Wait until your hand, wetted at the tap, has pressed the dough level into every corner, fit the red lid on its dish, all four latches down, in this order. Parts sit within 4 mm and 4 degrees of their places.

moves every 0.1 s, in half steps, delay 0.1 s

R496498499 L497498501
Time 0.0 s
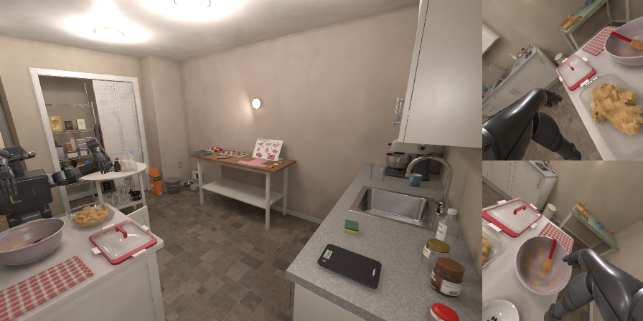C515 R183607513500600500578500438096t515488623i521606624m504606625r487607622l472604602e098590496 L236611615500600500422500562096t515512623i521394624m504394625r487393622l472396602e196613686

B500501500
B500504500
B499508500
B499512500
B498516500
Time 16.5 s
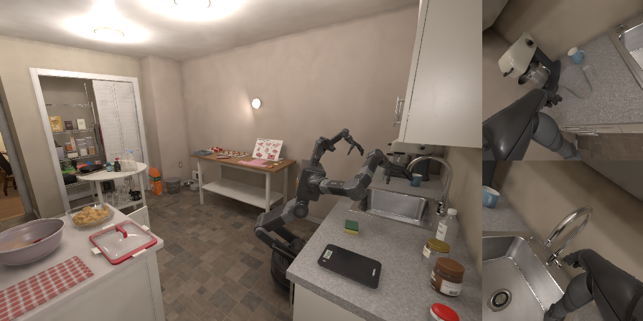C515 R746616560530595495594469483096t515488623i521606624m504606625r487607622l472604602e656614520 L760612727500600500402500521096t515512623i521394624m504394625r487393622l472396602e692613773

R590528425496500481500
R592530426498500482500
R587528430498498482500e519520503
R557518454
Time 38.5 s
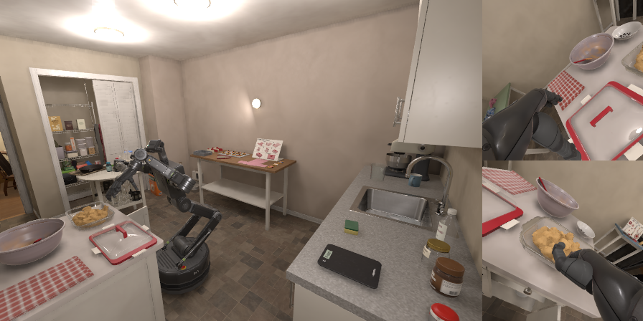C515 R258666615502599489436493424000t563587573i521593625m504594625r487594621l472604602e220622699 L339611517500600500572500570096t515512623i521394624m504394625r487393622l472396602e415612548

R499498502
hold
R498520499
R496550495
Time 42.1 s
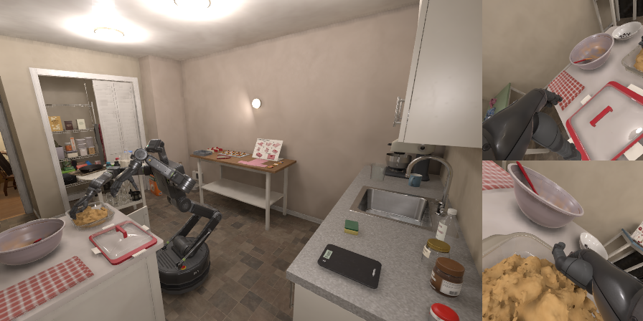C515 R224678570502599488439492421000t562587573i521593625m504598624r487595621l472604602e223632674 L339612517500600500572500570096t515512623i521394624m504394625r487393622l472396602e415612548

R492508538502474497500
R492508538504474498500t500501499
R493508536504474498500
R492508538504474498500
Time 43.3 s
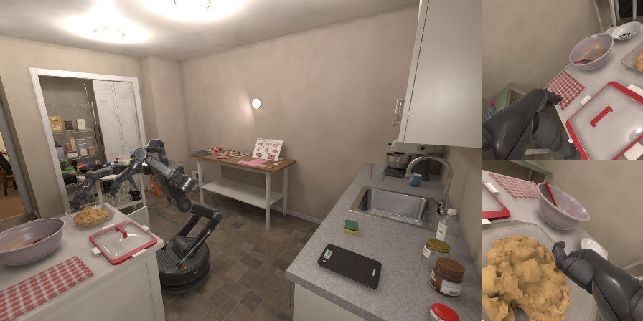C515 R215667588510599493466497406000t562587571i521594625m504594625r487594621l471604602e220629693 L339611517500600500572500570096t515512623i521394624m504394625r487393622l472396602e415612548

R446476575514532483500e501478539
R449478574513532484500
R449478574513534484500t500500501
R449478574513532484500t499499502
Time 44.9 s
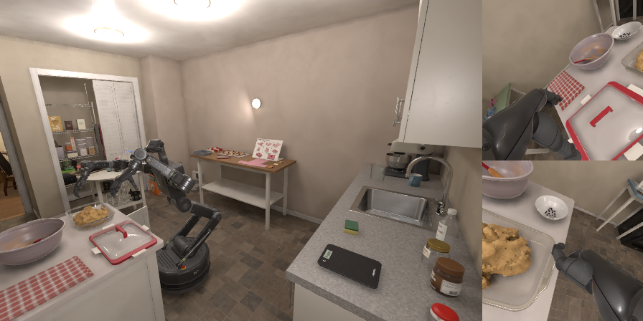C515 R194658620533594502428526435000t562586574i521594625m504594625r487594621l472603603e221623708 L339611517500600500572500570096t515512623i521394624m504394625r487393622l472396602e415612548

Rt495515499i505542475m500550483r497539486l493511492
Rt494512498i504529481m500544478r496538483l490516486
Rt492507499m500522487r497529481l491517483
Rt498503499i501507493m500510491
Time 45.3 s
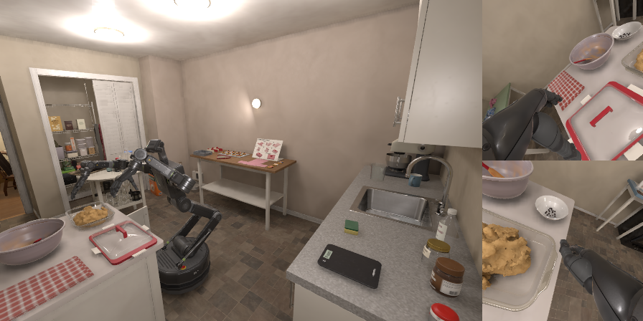C515 R194658620533594502428526435023t559601573i526637604m504643612r484630611l466611597e221623708 L339611517500600500572500570096t515512623i521394624m504394625r487393622l472396602e415612548

Rt502499501i500493505m501500500l498506494
Rt503492509i498447519m500466519r500486511l499500500
Rt499479519i495407497m501411511r503434520l503469517
R501498503t487470524i495415459m501395468r507399489l512427507
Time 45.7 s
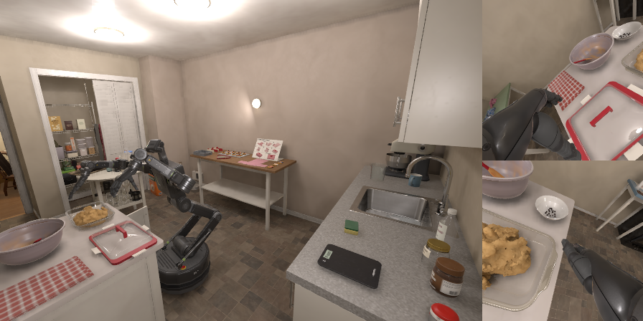C515 R194658620533594502428526435018t558602575i526626611m505643611r483640602l461622587e221623708 L339611517500600500572500570096t515512623i521394624m504394625r487393622l472396602e415612548

Rt479471519i495454445m501428440r507415447l517420472
Rt480480512l512448453
Rt488490504i500500489l506485462
Rt496496501i500501497m500500494l503500487
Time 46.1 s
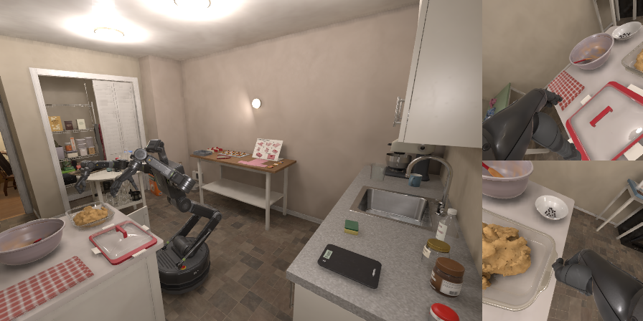C515 R194658620533594502428526435000t539570601i520541566m506540570r490537569l476537571e221623708 L339611517500600500572500570096t515512623i521394624m504394625r487393622l472396602e415612548

Rt499498500r500501495l501501495
Rl501501497
R518502495t501499500
R555510479t499500500
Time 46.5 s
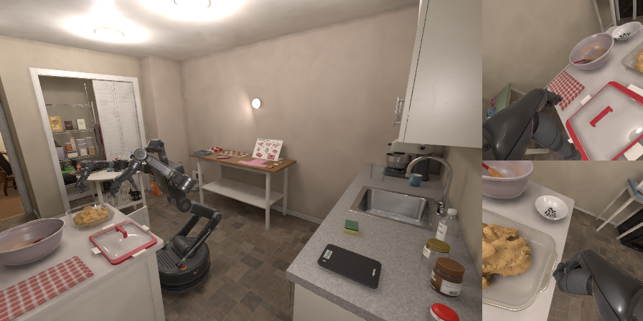C515 R194658620533594501428526435000t535566602i520542564m506540564r490538559l478537556e221623708 L339611517500600500572500570096t515512623i521394624m504394625r487393622l472396602e415612548

R587518466t499500500l500500499
R601520459e499494483
R604522458
R601520459
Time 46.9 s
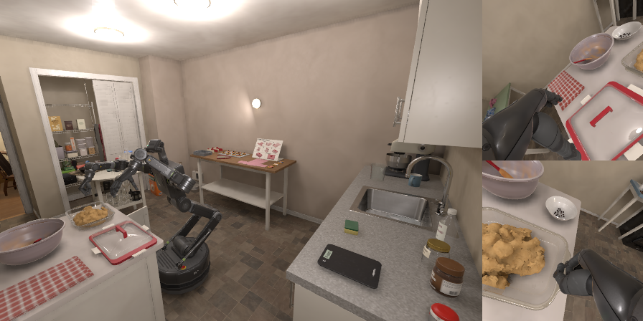C515 R207661614533594502428526435000t535565602i520542564m506540564r490538558l478537554e221624707 L339611517500600500572500570096t515512623i521394624m504394625r487393622l472396602e415612548

R603522460
R601522459
R600526461
R597532461
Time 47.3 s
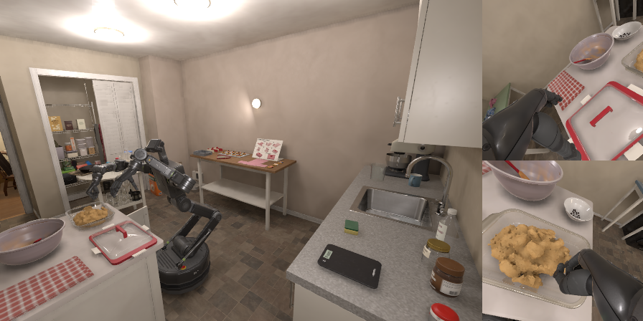C515 R227665606533595501428526435000t535565602i520542564m506540564r490538558l478537554e220623700 L339612517500600500572500570096t515512623i521394624m504394625r487393622l472396602e415612548

R583548469
R551572481e500524467
R523590494e498534484
R501592506
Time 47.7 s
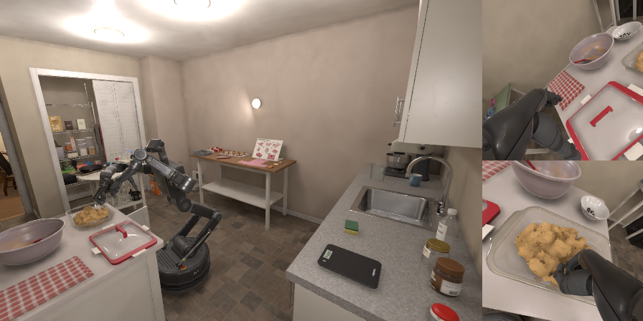C515 R243675599533594502428526435000t535565602i520542564m506540564r490538558l478537554e220626691 L339612517500600500572500570096t515512623i521394624m504394625r487393622l472396602e415612548

R492574512
R486548514
R483534518m500501500
R481528518r499500500
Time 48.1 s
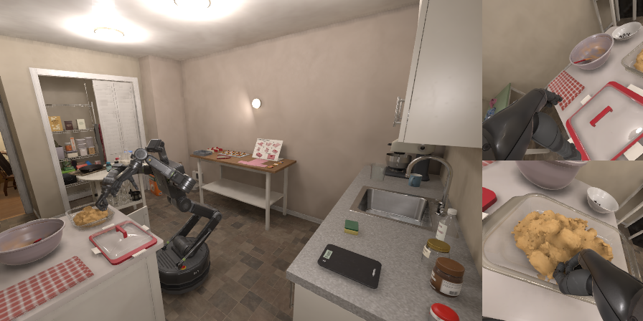C515 R243686600532595500429524434000t536565600i520542563m505540564r490538558l478537554e220631692 L339611518500600500572500570096t515512623i521394624m504394625r487393622l472396602e415612548

R481524518t497500502
R481524518t496500503
R483522518
Ri501499500m500500501
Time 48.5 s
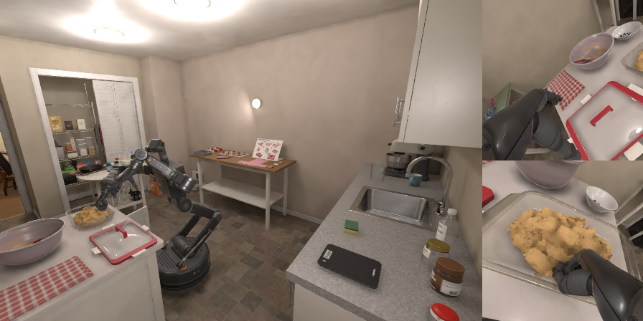C515 R241687601532595499429524434000t537565600i520542563m505540563r490538558l478537554e220632694 L339612517500600500572500570096t515512623i521394624m504394625r487393622l472396602e415612548

R490500515t494501503
R491454513t494501503
R484424495t493501503
R473424454i499500500
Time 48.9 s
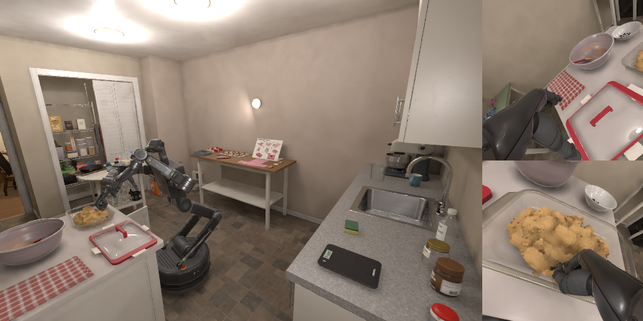C515 R240685602533595501429525435000t535565603i521542564m505540564r490538558l478537554e220631695 L339612517500600500572500570096t515512623i521394624m504394625r487393622l472396602e415612548

R465450419t499501499
R461476403t501501498e515486409
R456490399t502501498e520492408
R455496398t501501498
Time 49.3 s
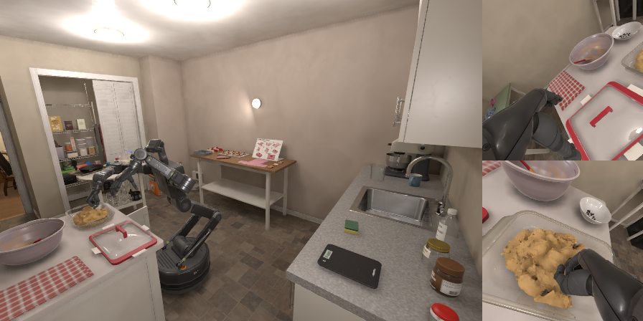C515 R233675590533594502428526435000t533564604i520542564m505540564r490538558l478537554e221626684 L339611517500600500572500570096t515512623i521394624m504394625r487393622l472396602e415612548

R457508405
R462528420
R470552444t500501499
R479568477
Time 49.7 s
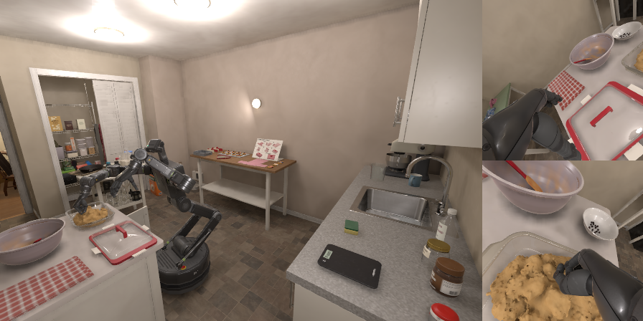C515 R225677571534594502429527435000t534565603i520542564m505540564r490538558l478537554e226627666 L339611517500600500572500570096t515512623i521394624m504394625r487393622l472396602e415612548

R484566502
R486550517r500500501
R486544522
R485538523r501501501
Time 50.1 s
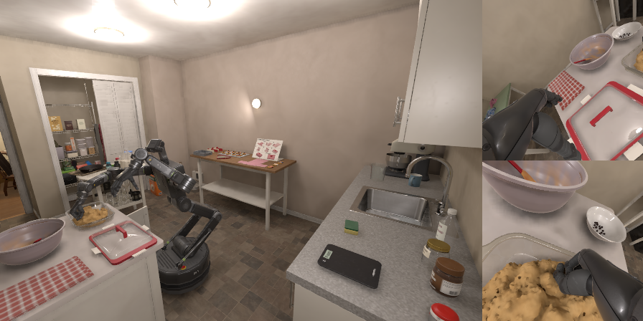C515 R222684568532595500428524435000t536565602i520542564m505540563r490537558l478537554e228632663 L339611518500600500572500570096t515512623i521394624m504394625r487393622l472396602e415612548

R485536523
R485534523t496500500
R486534522t495501500
R488532521t494501501
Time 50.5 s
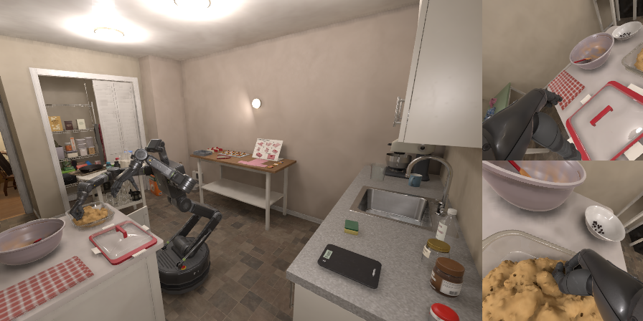C515 R220685569531595500428523434000t538565601i520542564m505540563r491538558l478537554e227633665 L339612517500600500572500570096t515512623i521394624m504394625r487393622l472396602e415612548

Rt493501501m500501502r499500501
hold
Rt492500501r499500501
hold
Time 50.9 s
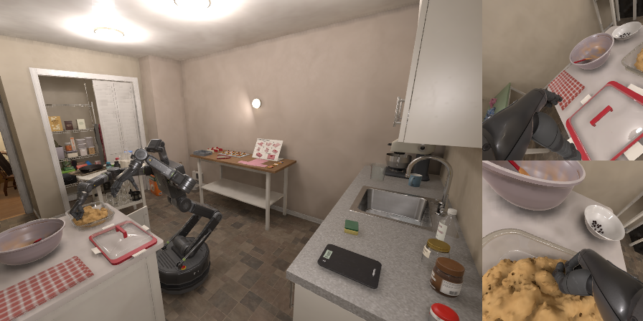C515 R220686570532595500429524434000t537566601i520542564m505540563r490538559l478537554e226633666 L339611517500600500572500570096t515512623i521394624m504394625r487393622l472396602e415612548

Rt492500501
Rt492500501
Rm501500502l500501501
Rt492500502
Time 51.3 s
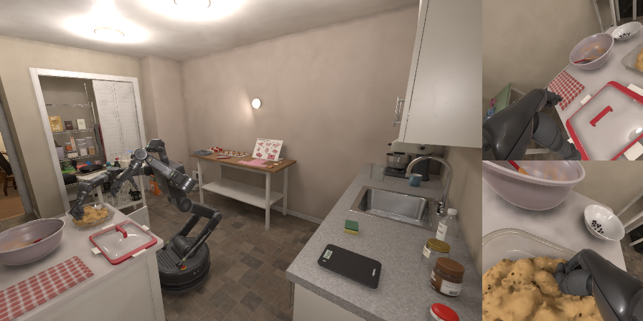C515 R220686570532595500429524434000t535566601i520542564m505540564r490538559l478537554e226633666 L339611517500600500572500570096t515512623i521394624m504394625r487393622l472396602e415612548

hold
hold
hold
Rl501500500
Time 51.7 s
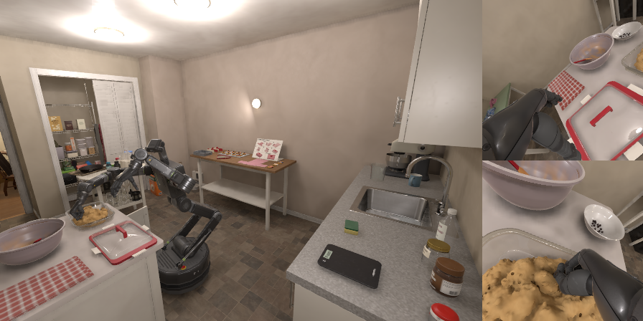C515 R220686570532595500428524434000t534566601i520542563m506540564r490538559l478538555e226633666 L339611517500600500572500570096t515512623i521394624m504394625r487393622l472396602e415612548

Rt493500502r501500500
Rm500501501
Rm499501501l500499499
hold
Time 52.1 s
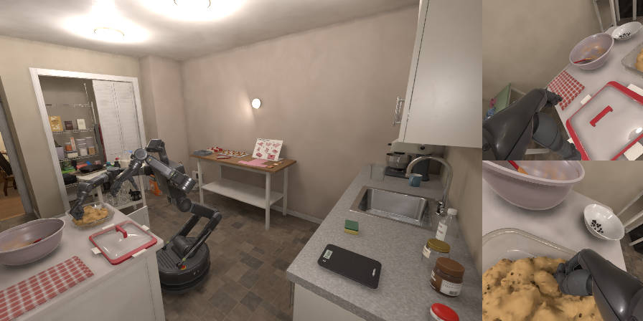C515 R220686570532595500428524434000t534566601i520542563m506540564r491538559l479538555e226633666 L339611517500600500572500570096t515512623i521394624m504394625r487393622l472396602e415612548

hold
Rr499500500
Rt494500502
hold
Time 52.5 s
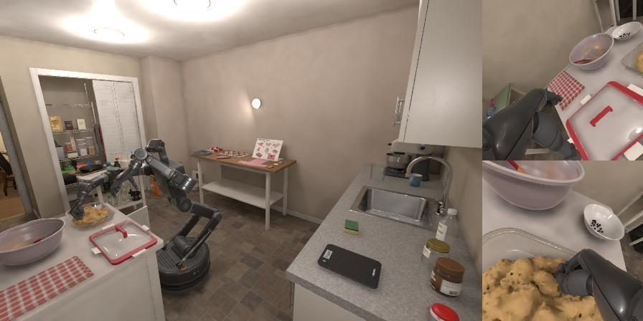C515 R219686570532595500428524434000t534566602i520542563m505541564r491538559l478537554e226633666 L339611517500600500572500570096t515512623i521394624m504394625r487393622l472396602e415612548

Rl500500501
Rr500500499
Rm501500501
hold
